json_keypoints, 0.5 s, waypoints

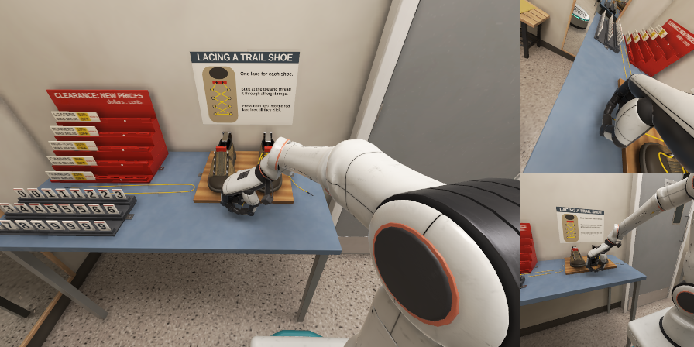R 501 235 26, 3 0 -100, 29 96 1, 0, tips 24 57 155, 27 74 157, 9 62 96, -14 59 86, -31 57 78. Base. Camera 27 158 587, 78 1 -63, 2 -100 0
{"arm": {"points": [497.5, 234.5, 146.1, 498.1, 225.2, 26.1, 503.9, 244.3, 26.3], "thumb": [24.3, 57.0, 154.7], "index": [27.0, 73.6, 157.1], "middle": [8.6, 62.0, 96.4], "ring": [-14.2, 58.7, 86.2], "little": [-30.8, 56.9, 77.7]}, "base": [0.0, 0.0, 0.000]}

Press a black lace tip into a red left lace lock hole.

{"arm": {"points": [495.5, 236.2, 117.5, 491.8, 226.7, -2.5, 497.6, 245.8, -2.5], "thumb": [25.0, 60.2, 152.9], "index": [27.7, 69.7, 154.8], "middle": [8.5, 62.1, 96.7], "ring": [-14.4, 58.8, 86.5], "little": [-30.2, 57.2, 77.2]}, "base": [0.0, -0.1, 0.000]}
